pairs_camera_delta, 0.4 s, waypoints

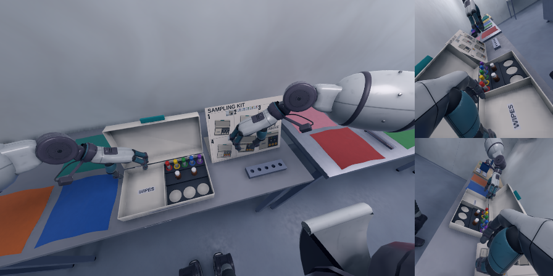R 158 32 572, 0 65 76, -100 -1 1, 34, tips 21 31 153, 30 85 155, 5 85 155. L -322 140 593, 0 64 77, -87 38 -32, 78, tips 21 -9 153, 30 -107 154, 6 -107 154. Base. Head -14 50. Camera 673, 0 -64 -77

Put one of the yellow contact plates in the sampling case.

R: position x=+0 y=+0 z=+0 rotation rx=+0.0 ry=+0.1 rz=-0.1 grip=-1 thumb thumb_x=+0 thumb_y=+0 thumb_z=+0 index index_x=+0 index_y=+0 index_z=+0 middle middle_x=+0 middle_y=+0 middle_z=+0 | L: position x=-154 y=-3 z=+10 rotation rx=-0.8 ry=-2.9 rz=-1.9 grip=+1 thumb thumb_x=+0 thumb_y=+0 thumb_z=+0 index index_x=+0 index_y=+0 index_z=+0 middle middle_x=+0 middle_y=+0 middle_z=+0 | base forward=+0 left=+0 turn_left=+0.0 | head pan=-0.1 tilt=+0.0
